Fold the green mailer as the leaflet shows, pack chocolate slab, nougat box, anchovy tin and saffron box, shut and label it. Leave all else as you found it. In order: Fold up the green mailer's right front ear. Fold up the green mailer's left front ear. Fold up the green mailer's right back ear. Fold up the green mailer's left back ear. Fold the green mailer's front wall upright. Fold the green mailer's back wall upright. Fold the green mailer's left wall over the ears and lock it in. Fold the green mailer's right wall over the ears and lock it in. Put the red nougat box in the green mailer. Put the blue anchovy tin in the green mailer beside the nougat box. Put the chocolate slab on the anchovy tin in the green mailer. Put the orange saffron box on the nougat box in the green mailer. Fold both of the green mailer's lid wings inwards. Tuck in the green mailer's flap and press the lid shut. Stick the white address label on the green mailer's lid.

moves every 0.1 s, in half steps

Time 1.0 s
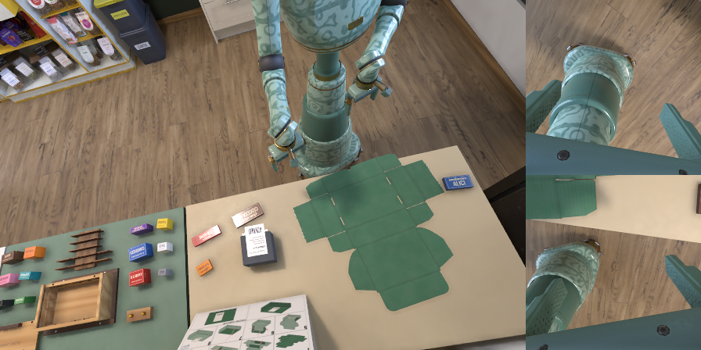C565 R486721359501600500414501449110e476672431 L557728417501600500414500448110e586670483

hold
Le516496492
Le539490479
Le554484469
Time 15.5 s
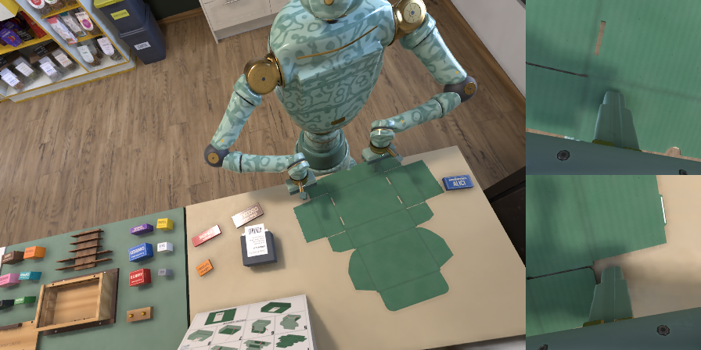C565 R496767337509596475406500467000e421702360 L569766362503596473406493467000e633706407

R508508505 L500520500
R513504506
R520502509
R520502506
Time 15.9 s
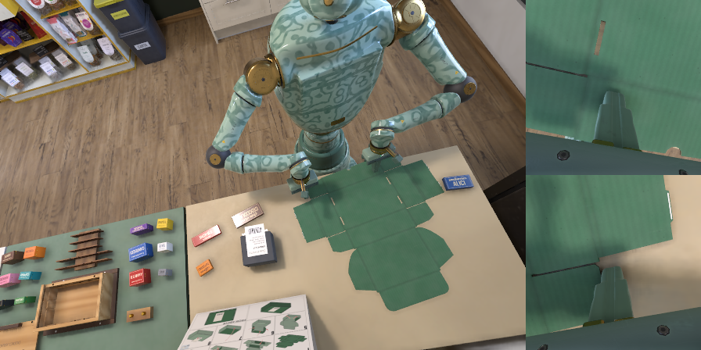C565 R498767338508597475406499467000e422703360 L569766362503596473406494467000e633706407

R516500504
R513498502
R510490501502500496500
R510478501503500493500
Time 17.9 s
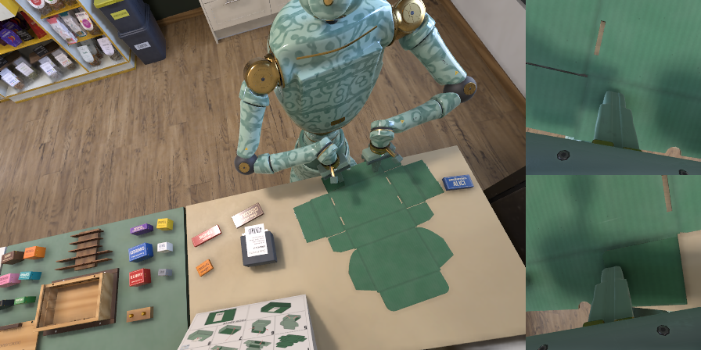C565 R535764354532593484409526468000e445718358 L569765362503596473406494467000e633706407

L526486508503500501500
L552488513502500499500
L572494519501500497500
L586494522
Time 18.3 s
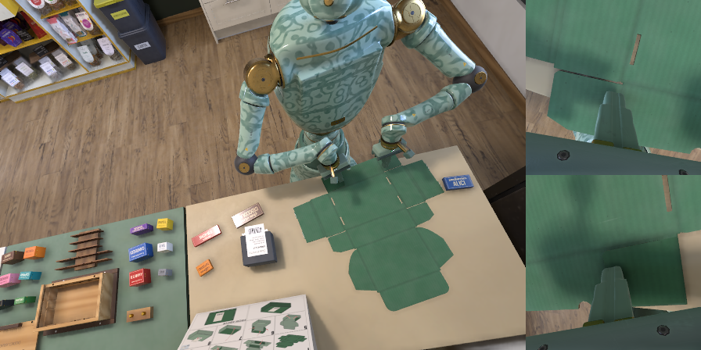C565 R535764354532593484409526468000e445718358 L581763366504596474406495467000e641702413

L589496523502500496500
L586500522
L570508518502498496500
L546516514
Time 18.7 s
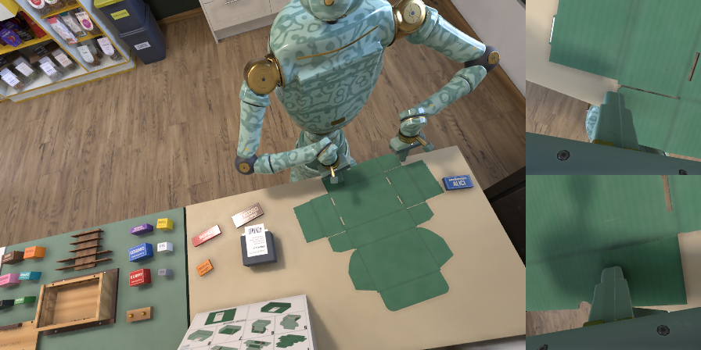C565 R535764354532593484409526468000e445718358 L598764371507597475406498466000e650696426

L526522508502500496500e506494510
L509522504501500495500
L502514499
hold
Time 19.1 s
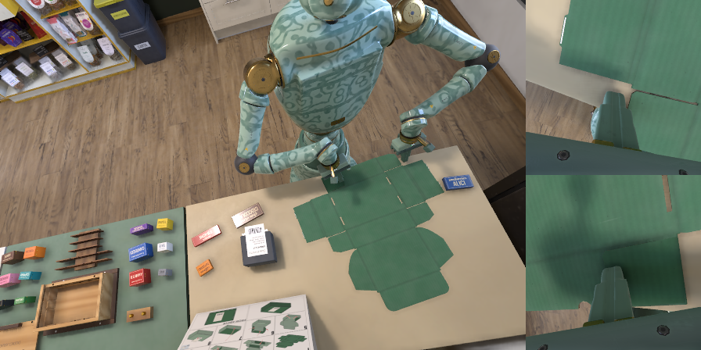C565 R535764354532593484409526468000e445718358 L600766372510596476406501466000e651695427

hold
L495506496
L491504494
L486502492
L485502490
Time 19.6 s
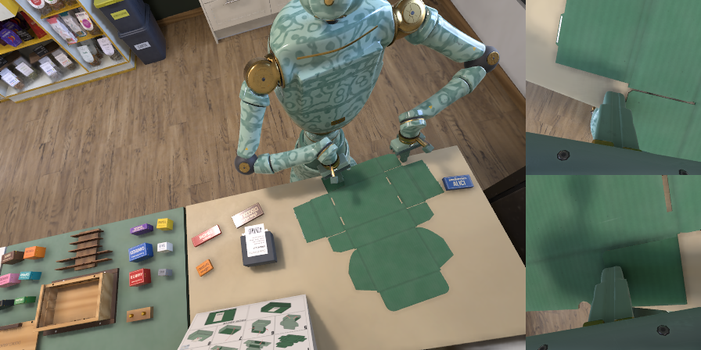C565 R535764354532593484409526468000e445718358 L598766371510597476406501466000e650696425

L489500493
L490498495499500503500
L491490494
L490478495497500507500
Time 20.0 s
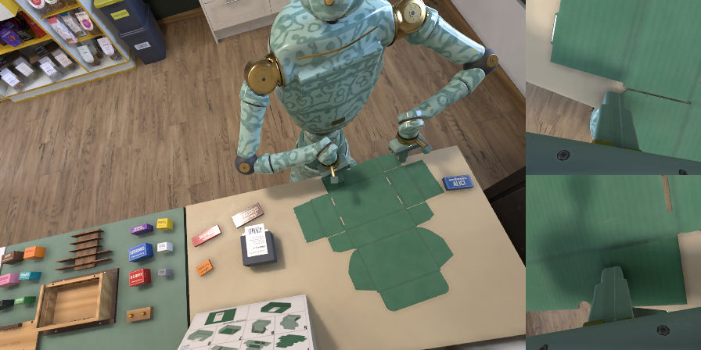C565 R535764354532593484409525468000e445718358 L597766371510597476406501466000e650696424

L487466494496500512500
L480458491495500515500
L467450488494500520500
L452448482491500524500
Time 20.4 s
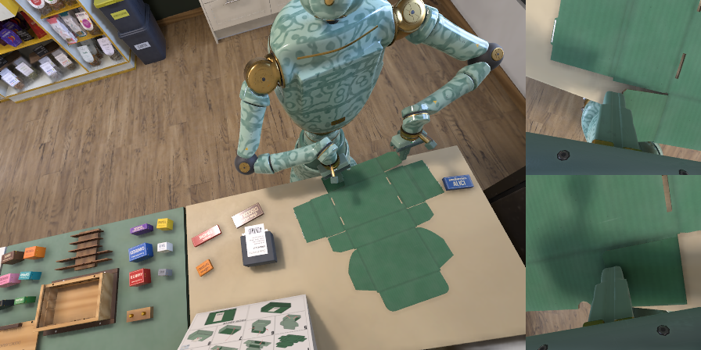C565 R535764354532593484409525468000e445718358 L595757370502596473406492466000e652693426

L432458485491500524500
L417478487494500520500
L419494482495500515500
L423510477496500512500
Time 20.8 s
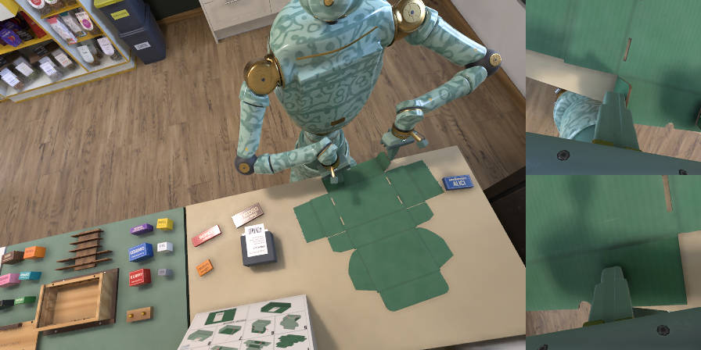C565 R535764354532593484409526468000e445718358 L581751367489594469408479467000e648696420

L429530475
L437544477
L441548480e450536465
L446544481
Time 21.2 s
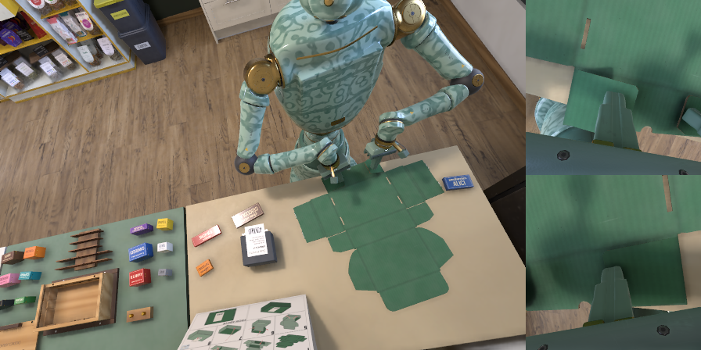C565 R535764354532593484409526468000e445718358 L566758362486594468409475467000e638705411

L465536489
L488526496
L497518499
R499514498 L502514499
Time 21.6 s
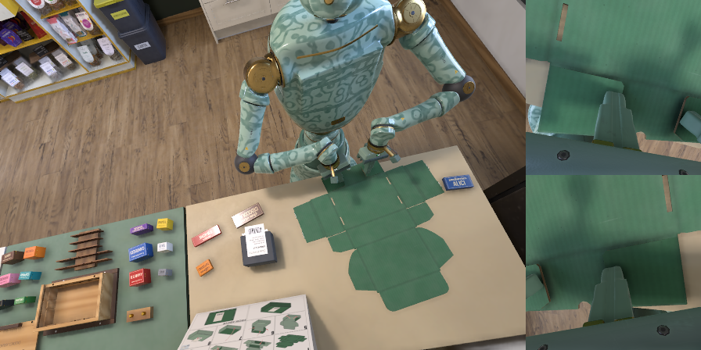C565 R535764354532593483409525468000e445717358 L560763360486593467409475467000e633708409

R483502492 L519502505
R465488481 L536488506
R475482459498500504500 L539484483500500496500
R498482438494500506500 L526484451499500494500
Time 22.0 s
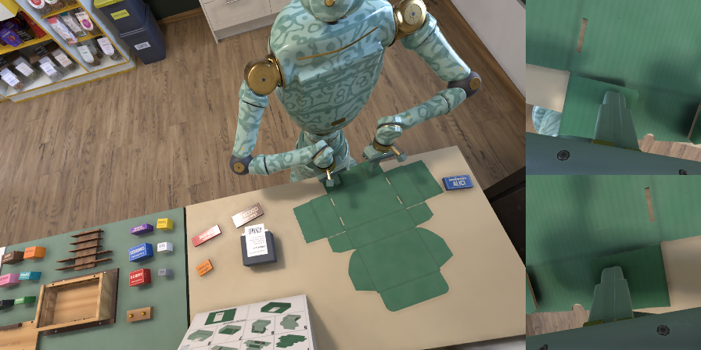C565 R531761349531594484409525468000e441714357 L566761359486593467409475467000e637705410

R499490418494500509500 L527492425499500491500
R488492404495502508500e505470469 L533496412499500491500
R471492403494502506500 L536498410499500494500
R460494407494500506500 L538500412499500494500
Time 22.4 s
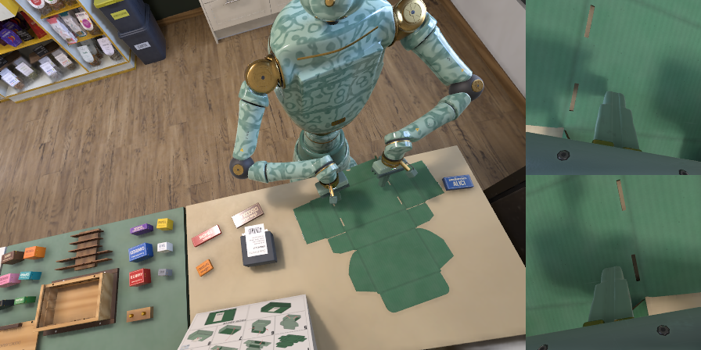C565 R530760332527594480407519468000e442709351 L572760344491594467408480467000e635701403

R456496408494500509500 L540504412499500491500
R457496407494500509500 L540506412498498492500
R461502405495500508500 L541506410498498492500
R467508403494500506500 L540506415498500492500e467486461
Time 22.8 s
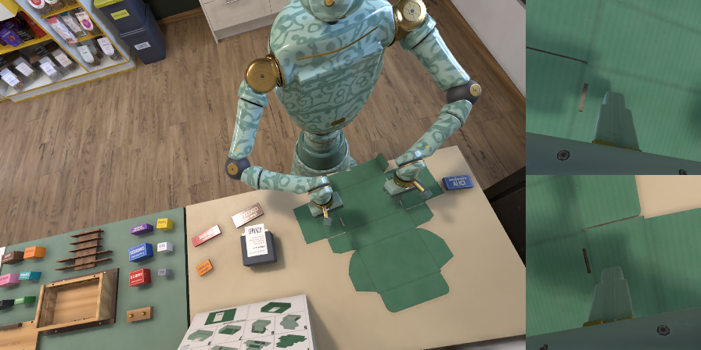C565 R520759309521595476407512467000e441704348 L582762322498594467407486467000e629699396

R472514404492502507500 L531510432498500492500e470488467
R476518407492502507500 L523516453497500490500
R484522428494500509500 L513520476497500490500
R489522451494500509500 L505520490498500492500
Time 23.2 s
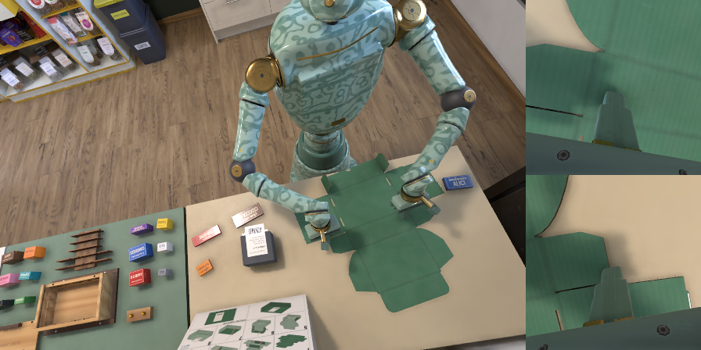C565 R516763291516595472406507467000e446703345 L587764312503594466406491467000e623698390

R494522475492500507500 L500512500
R497522488494500506500
R502516496496500505500
hold
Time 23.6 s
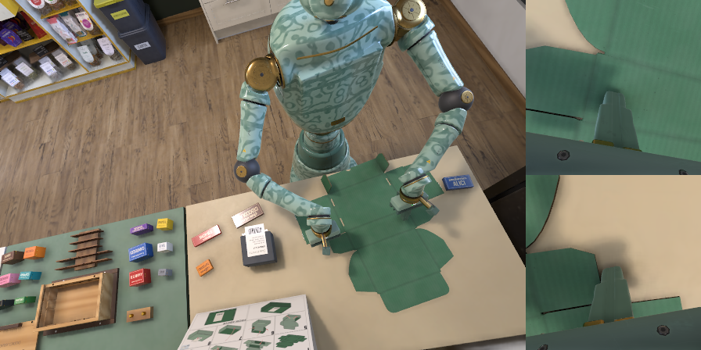C565 R514766286511594468406500467000e449704344 L587765311505594465406493467000e622698390

L501510502502498499500
hold
hold
R508506493
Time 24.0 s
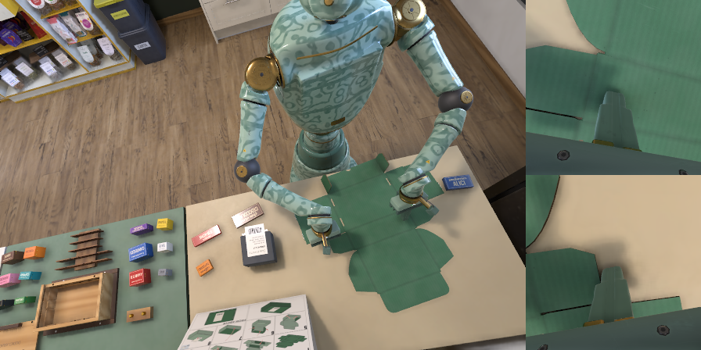C565 R514766286511594468406500467000e449704344 L587765311506594465406493466000e622698389

R515504491 L501514502
R521504492
R520502497
R513500499
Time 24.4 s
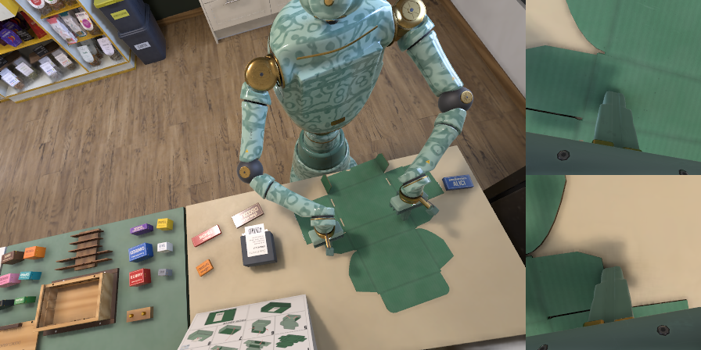C565 R517766285510594468406499467000e452704344 L587765311506594465406493466000e622698389

R515498502
R514490503501498495500
R512480504502498492500
R515468505503500489500
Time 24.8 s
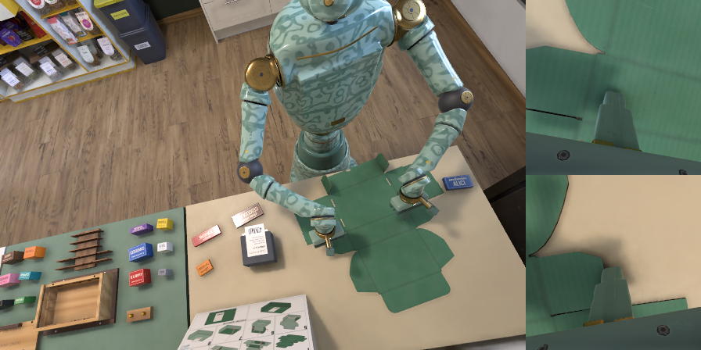C565 R517764285512594468406501466000e452704343 L588765311506594466406494466000e622698389

R521458508505500485500
R535450511507500481500
R550450516508498479500
R565458530509498476500
